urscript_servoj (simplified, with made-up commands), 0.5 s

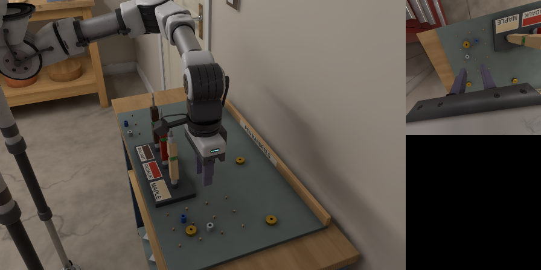R joints 0 103 94 98 78 85 82, 586 -394 171, 0 0 -100, -3 100 0, 32. Torso joints 665. Base. Camera 390 -927 685, 28 76 -58, 94 -34 0
servoj([-0.0051, 1.7911, 1.6396, 1.7046, 1.3559, 1.4751, 1.4320])
rq_move(181)
set_torso([0.665])
set_base([0.000, 0.000, 0.0000])

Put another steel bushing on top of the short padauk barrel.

servoj([0.0846, 1.6488, 1.7850, 1.6100, 1.4998, 1.3492, 1.4354])
